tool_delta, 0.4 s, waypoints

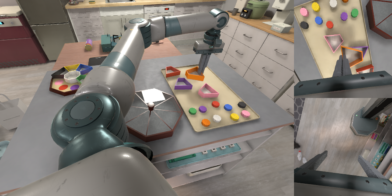R 523 239 -251, 0 100 0, -47 0 88, 128. L 296 420 640, 1 100 1, -100 1 -9, 2. Base. Head 62 44. Camera 534, 0 70 72, 100 0 0

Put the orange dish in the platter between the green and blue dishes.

R500500500500500500500 L452662500499501490501 B500500500
